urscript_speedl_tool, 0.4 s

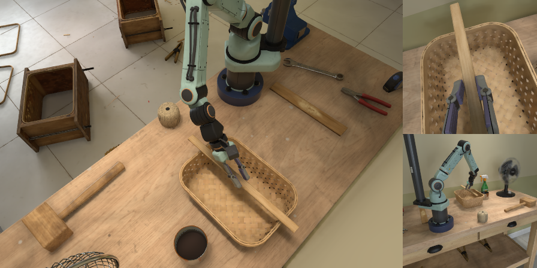R 73 705 317, 46 75 -47, -72 0 -69, 19. Camera 854, -3 84 54, 100 4 0

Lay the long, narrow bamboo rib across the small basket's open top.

speedl(in_tool([-0.032, 0.000, 0.037, 0.00, 0.00, 0.00]), a=5)
rq_move(255)
